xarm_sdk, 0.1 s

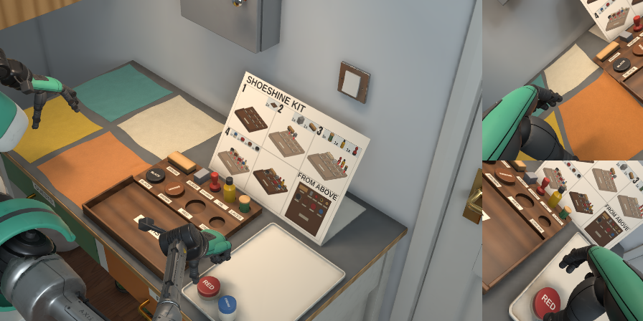R 420 -249 81, 1 0 -100, 95 30 1, 72, tips 15 3 125, 23 90 126, 6 90 125, -10 40 66, -21 39 59. L 379 316 213, 0 0 -100, -100 0 0, 96, tips 15 12 123, 21 -106 124, 4 -106 125, -13 -107 122, -28 -104 102. Base. Camera -139 -981 1172, 51 57 -65, 74 -67 1
right.set_servo_cartesian([420.1, -249.4, 80.6, 179.3, 0.2, 107.3])
right.set_gripper_position(638)
right.move_thumb(14.8, 3.2, 124.5)
right.move_index(23.5, 90.4, 125.7)
right.move_middle(6.4, 90.2, 125.5)
right.move_ring(-9.9, 40.0, 65.7)
right.move_little(-21.2, 39.0, 59.2)
left.set_servo_cartesian([378.5, 316.4, 212.7, 180.0, -0.1, -90.0])
left.set_gripper_position(850)
left.move_thumb(15.0, 12.0, 123.1)
left.move_index(21.1, -105.7, 124.2)
left.move_middle(3.9, -106.2, 125.3)
left.move_ring(-12.6, -106.9, 121.5)
left.move_little(-28.1, -104.4, 102.2)
base.move(0.0, 0.0, 0.0)

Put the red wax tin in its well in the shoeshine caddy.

right.set_servo_cartesian([413.7, -262.5, 52.3, 179.7, -0.1, 107.6])
right.set_gripper_position(641)
right.move_thumb(14.8, 3.0, 124.5)
right.move_index(23.5, 90.5, 125.7)
right.move_middle(6.3, 90.4, 125.5)
right.move_ring(-10.0, 40.2, 65.2)
right.move_little(-21.0, 39.5, 58.5)
left.set_servo_cartesian([379.0, 316.5, 212.4, 180.0, 0.0, -90.0])
